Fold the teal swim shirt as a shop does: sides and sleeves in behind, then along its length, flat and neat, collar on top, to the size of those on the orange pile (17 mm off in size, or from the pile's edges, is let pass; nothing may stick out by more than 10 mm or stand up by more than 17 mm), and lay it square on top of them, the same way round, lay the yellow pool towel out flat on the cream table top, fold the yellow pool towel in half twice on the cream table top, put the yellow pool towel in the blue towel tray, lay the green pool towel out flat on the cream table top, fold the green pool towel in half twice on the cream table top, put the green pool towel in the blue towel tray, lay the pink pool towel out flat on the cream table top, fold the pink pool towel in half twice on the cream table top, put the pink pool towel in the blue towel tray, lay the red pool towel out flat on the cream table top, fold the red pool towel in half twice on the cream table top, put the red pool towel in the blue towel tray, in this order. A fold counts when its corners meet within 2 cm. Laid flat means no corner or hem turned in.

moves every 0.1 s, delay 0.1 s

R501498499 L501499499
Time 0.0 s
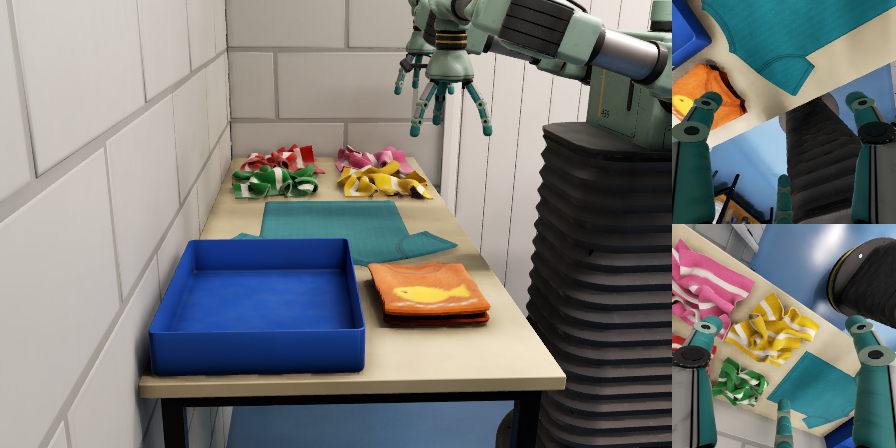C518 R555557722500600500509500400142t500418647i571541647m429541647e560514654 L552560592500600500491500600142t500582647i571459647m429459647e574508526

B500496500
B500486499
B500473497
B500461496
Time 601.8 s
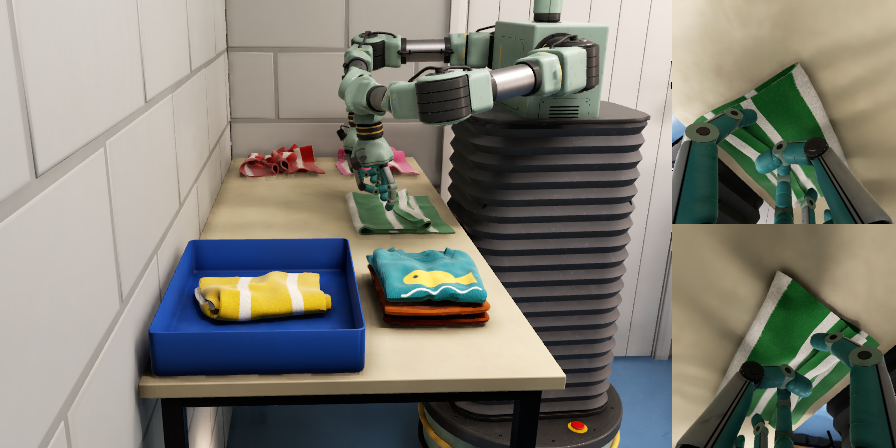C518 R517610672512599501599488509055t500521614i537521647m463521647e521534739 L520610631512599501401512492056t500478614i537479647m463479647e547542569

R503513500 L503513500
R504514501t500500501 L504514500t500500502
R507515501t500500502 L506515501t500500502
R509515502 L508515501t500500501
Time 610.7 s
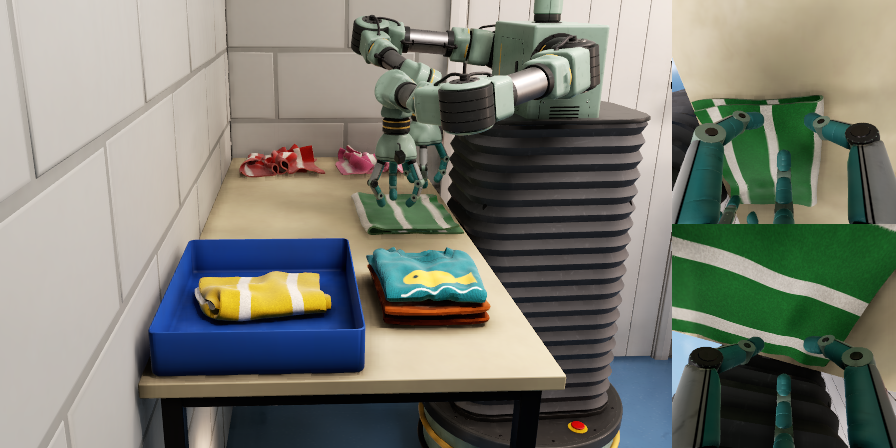C518 R552606667507600501511499599053t500466647i530517647m470517647e520523726 L529606623501600500414501448053t500534646i530483647m470483647e555544558

R503498484498476501500 L488499498500492501500
R503498483498476501500 L490499498500492501500
R503498482499477502500 L492499499500492500500
R503499481499477502500 L493499499500492500500
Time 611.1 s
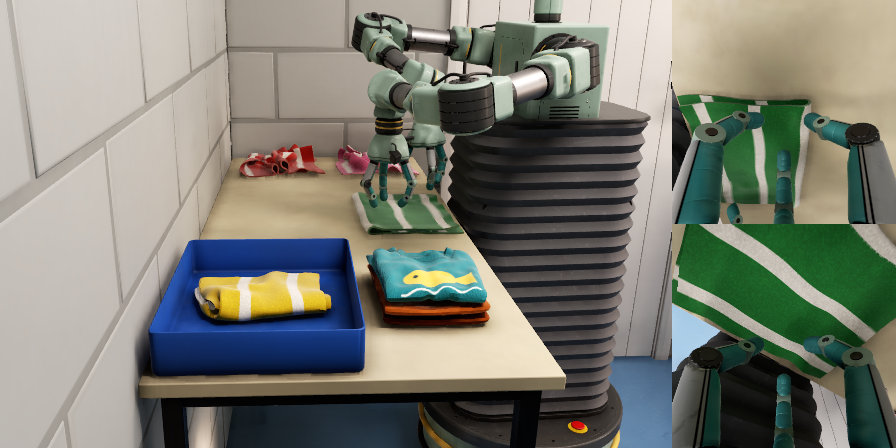C518 R553606661505600500484500599053t500466647i530517647m470517647e521521720 L525606621500600500419500441053t500534646i530483647m470483647e555544558

R503499480499478502500 L494499500500492500500
R504499479499479501500 L494500500500493500500
R505499475499480501500 L494500500500493501500
R507500470499480501500 L495500500500494501500
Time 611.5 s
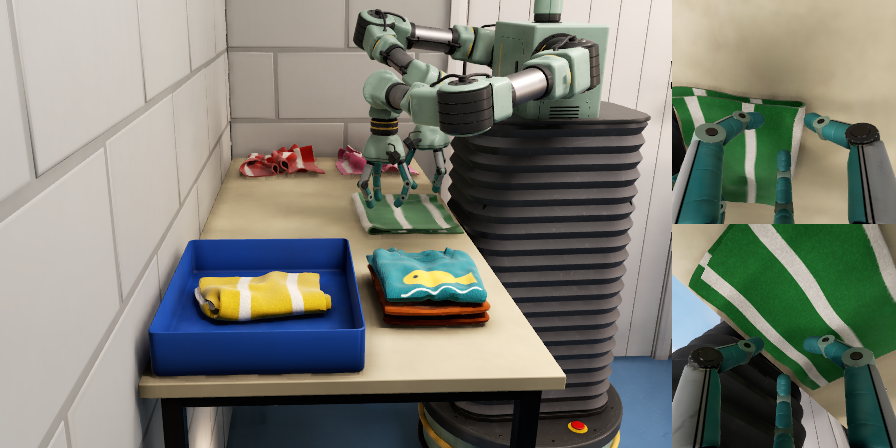C518 R553606655504600501460501592053t500466647i530517647m470517647e522519712 L523606621500600500425500434053t500534646i530483647m470483647e555544559

R509500465499481501500 L496500500500494501500
R511500462499482502500 L497500500499494500500
R512500461499484502500 L497500500499494500500
R512501462499485501500 L498500500500495500500
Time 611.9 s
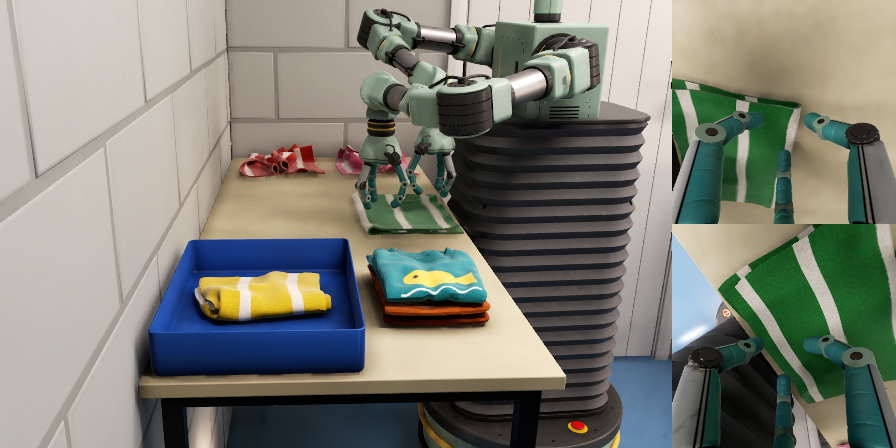C518 R555606644502600501442501581053t500466647i530517647m470517647e525518701 L521606621500600500429500429053t500534646i530483647m470483647e555545559

R512501464499486501500 L498500501500495500500
R511501466499487501500 L499499501500496500500
R510500470499489501500 L499499501500496500500
R508500474499491501500 L500499501500497500500
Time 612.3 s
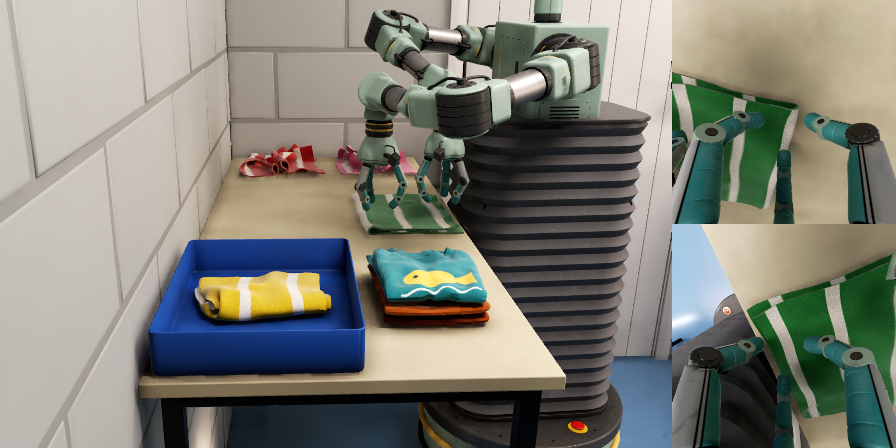C518 R559607632501600501429500571053t500466647i530517647m470517647e530519689 L520607620500600500434500425053t500534646i530483647m470483647e554546560

R506499483
R504499491
R502499497500499500500
hold
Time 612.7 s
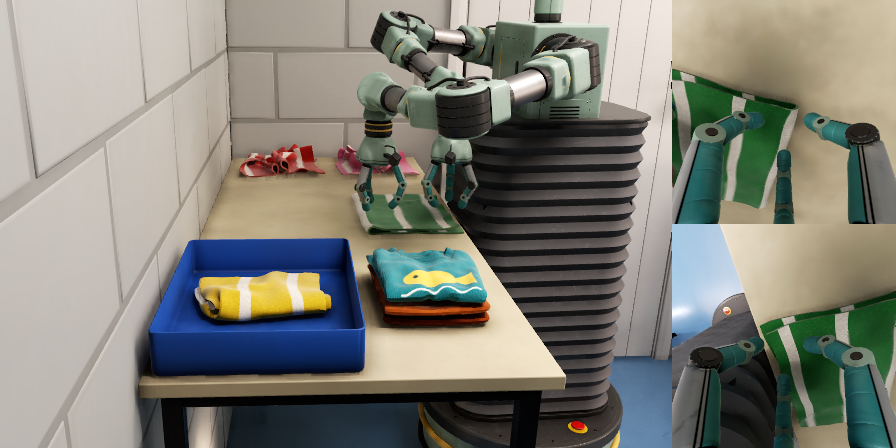C518 R561607625500600500424500565053t500466647i530517647m470517647e533520683 L520607620500600500435500424053t500534646i530483647m470483647e554546560

hold
hold
R501502502 L503502502
R502505502 L505505504
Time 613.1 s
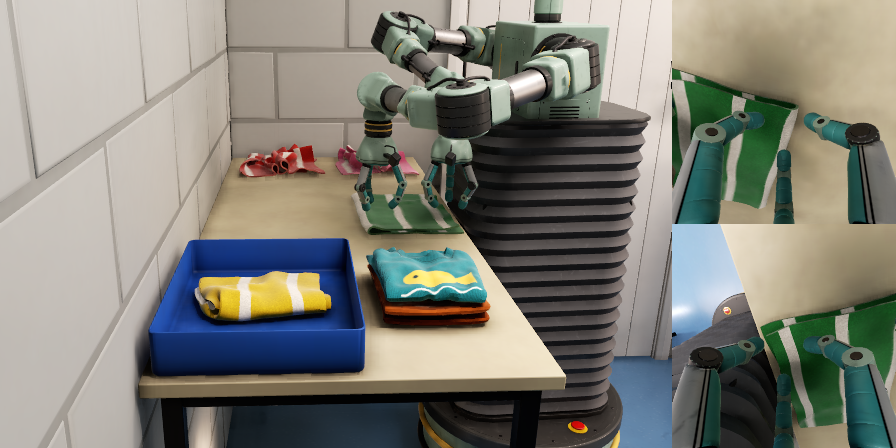C518 R561607625500600500424500565053t500466647i530517647m470517647e533520683 L520607620500600500435500424053t500534646i530483647m470483647e554546560

R502510503500499501500 L507509505
R502513503 L507512506
R502516503 L507515506
R502517503 L506517506
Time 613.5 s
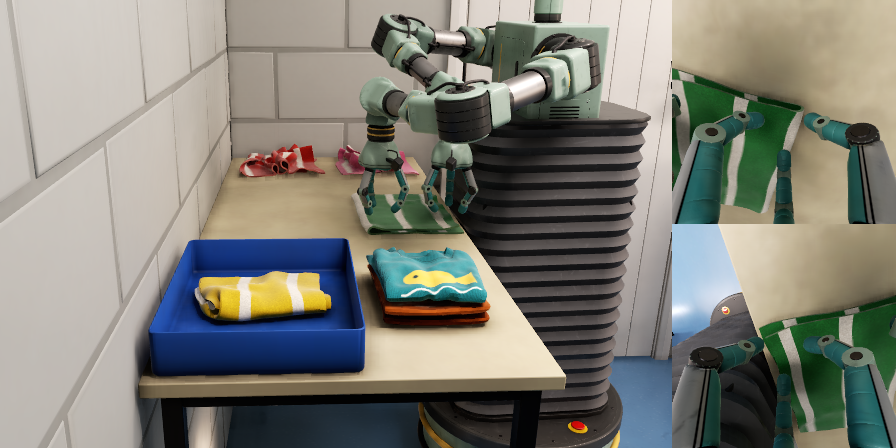C518 R561610625500600501423499564053t500466647i530517647m470517647e533521682 L521610622500600500435500424053t500534646i530483647m470483647e554548560

R501517503499500500500 L504517504
R501516502 L503516503
R501514502 L502514502
R501512502 L501512502
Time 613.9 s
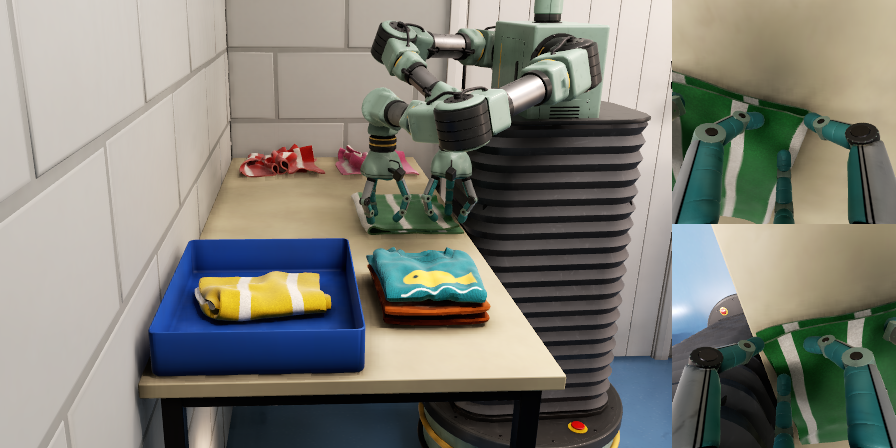C518 R561616626500600500423500564053t500466647i530517647m470517647e533525682 L522616623500600500435500424053t500534646i530483647m470483647e555552561

hold
L501504501
hold
hold
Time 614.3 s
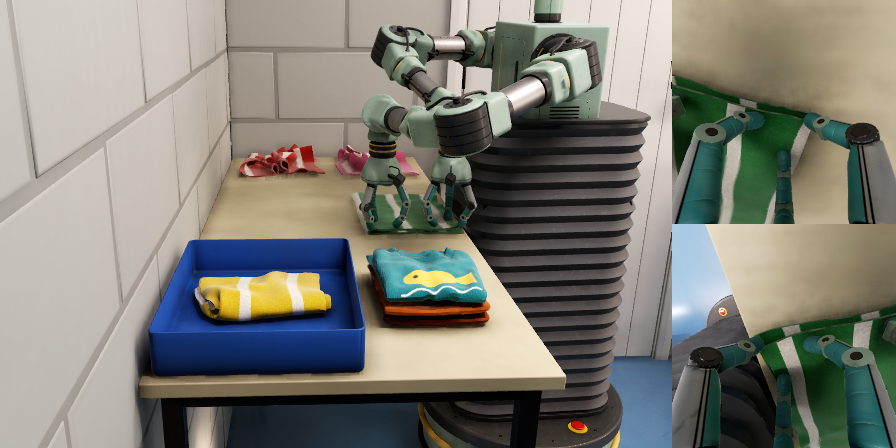C518 R561619626500600500423500564053t500466647i530517647m470517647e533528681 L522619623500600500435500424053t500534646i530483647m470483647e555554561

hold
R501499501
R501500501 L501499501
R501501501 L501501501
R501502501 L501502501
R501503501 L501503501
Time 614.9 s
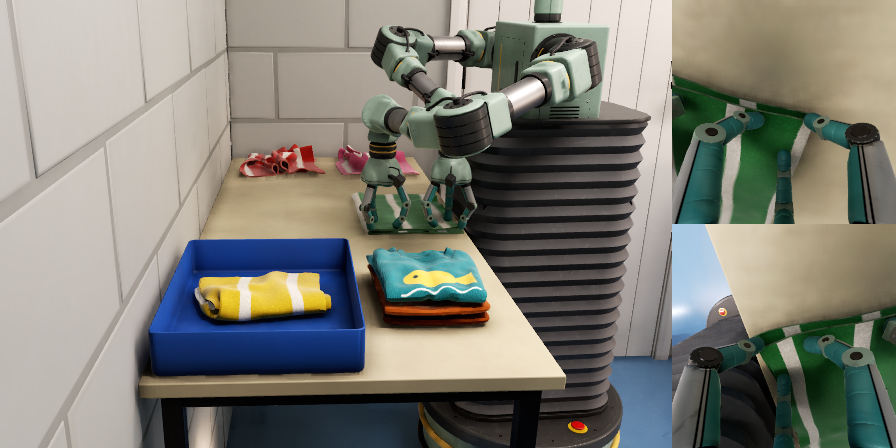C518 R561619626500600500423500564053t500466647i530517647m470517647e533528681 L522619623500600500435500424053t500534646i530483647m470483647e555554561

R501503501 L501503501
R500503501 L501503501
R500503501 L501503500
L501503500
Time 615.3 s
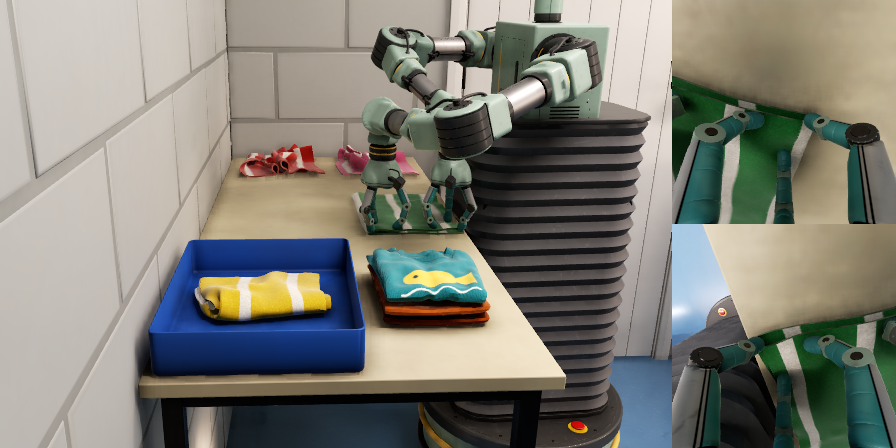C518 R561620626500600500423500564053t500466647i530517647m470517646e533529681 L523620623500600500435500424053t500534646i530483647m470483647e555555561

hold
Ri500501500 Li499499500
R501501501
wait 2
R500501501t500505500i497498500m504498500 L501501501499499500500t500496500i496502500m504502500
R499501502 L502502502
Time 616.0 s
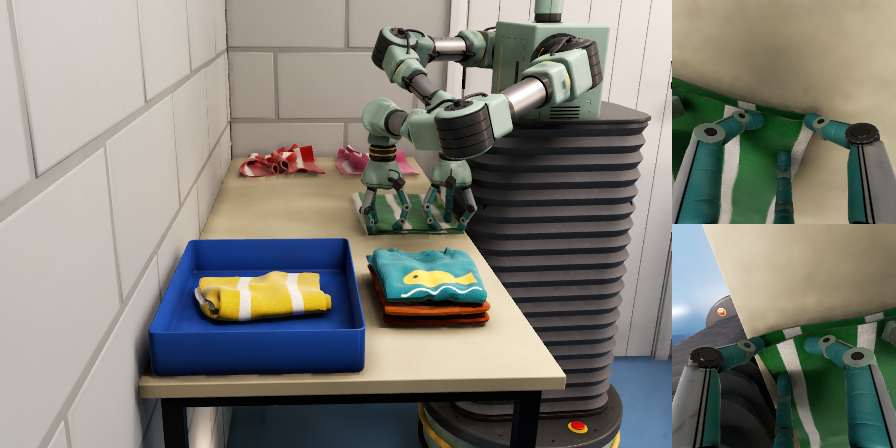C518 R561620626499600500423500564053t500466647i530517646m470518646e533529681 L523621623500600500435500424053t500534646i530483646m470483647e555555561

R497501502t500505500 L503502503t500495500
R497501503t500505500i496498500m504498500 L504502503t500495500i496502500m504502500
R496502503t500505500m504498500 L505502503i496502500m504502500
R496501504t500505500i496498500 L505502503t500495500i495501500m504502500
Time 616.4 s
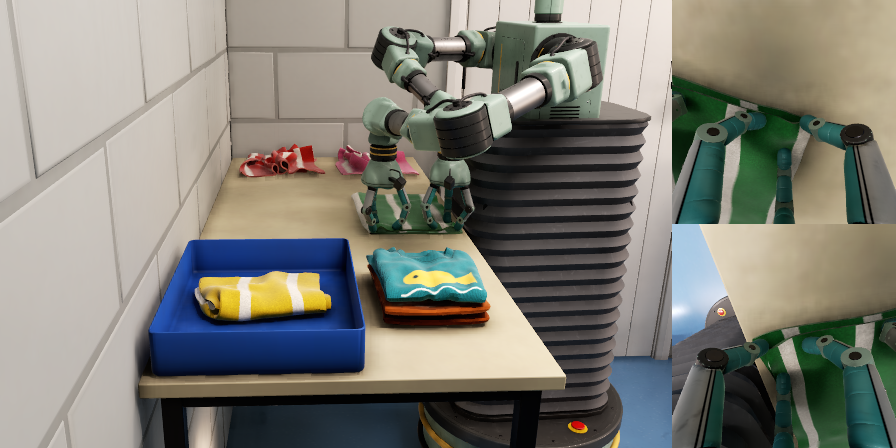C518 R560621626499600500423500564044t500473647i528515646m473515646e532529681 L523621623500600500436500423045t500528646i528485646m474485646e555555562

R496501504t500505500i496498500m504499500 L505501503t500495500i495501500m504502500
R496501504t500505500 L505502504t500495500m504502500
R496502504t500505500i496499501m504499501 L505502504t500495500i496501500m504501500
Rt500505500i496499501 L506502504t500495500i496501500m504501500
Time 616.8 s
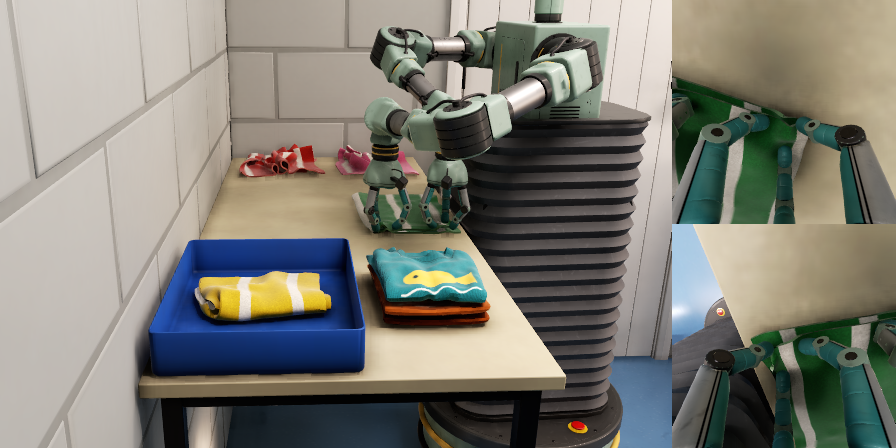C518 R559621627500600500423500564035t500478647i525513646m476513646e532529682 L524621624500600500436500423036t500524647i525487646m476488646e555555562

R497501503t500505500i496499501m504499501 Lt500495499i496501500m505501500
Rt500505500i495499500m505499500 Lt500494499i496501500
Rt500505500i494499500m505499500 Lt500494500i496501501m505501500
R499502502t500506500i494499500m505499500 Lm505502500
